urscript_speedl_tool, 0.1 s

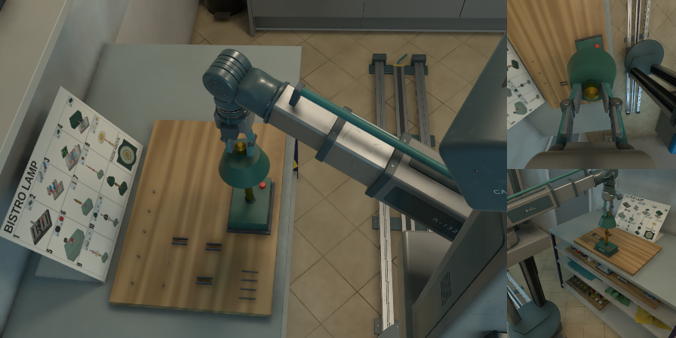R -103 906 626, 0 100 0, 96 0 -26, 34. Base. Camera 1218, -7 85 53, 100 8 0

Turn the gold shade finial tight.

speedl(in_tool([0.000, 0.000, 0.000, 0.01, -0.01, -2.08]), a=5)
rq_move(165)
set_base([0.000, 0.000, 0.00])
